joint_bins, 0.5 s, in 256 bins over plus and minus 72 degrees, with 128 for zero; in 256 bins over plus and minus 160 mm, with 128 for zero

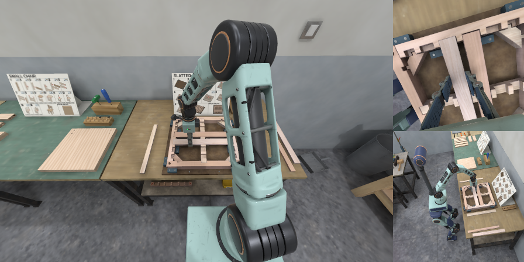R joints -12 36 12 108 -13 38 122, 473 170 63, 0 -1 -100, 100 1 0, 41. Torso joints 354. Base. Head 0 49. Camera -2 135 687, 66 0 -75, 0 -100 0

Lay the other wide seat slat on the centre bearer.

128 129 128 127 128 129 128 60 128 128 128 128 128 128
